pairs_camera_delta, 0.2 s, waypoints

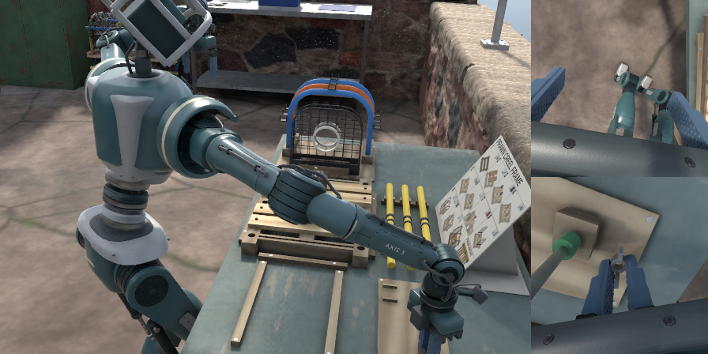R 324 348 1090, -1 90 44, 36 41 -84, 14. L -218 -348 1815, -1 91 42, 80 27 -54, 110. Base. Camera 826, 2 -90 -43

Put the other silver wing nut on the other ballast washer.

R: position x=-3 y=-44 z=-12 rotation rx=+0.0 ry=+0.0 rz=+0.1 grip=-14 | L: position x=+0 y=+0 z=+0 | base forward=+0 left=+0 turn_left=+0.0
